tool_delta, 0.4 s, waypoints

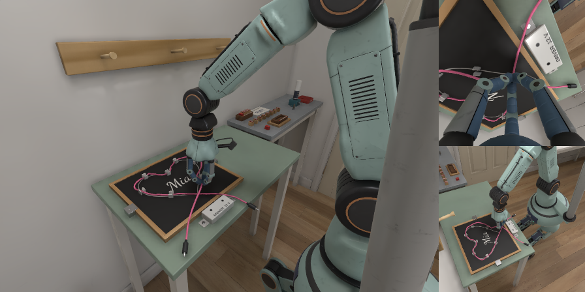R -37 422 517, 1 100 -4, -33 -3 -94, 0, tips 0 -5 147, 5 3 148, -10 6 148. Base. Camera 1271, 2 50 87, 100 -3 0

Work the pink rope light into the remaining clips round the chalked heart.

R501501513503499482537t500526482i470482471m534480471 B500500500
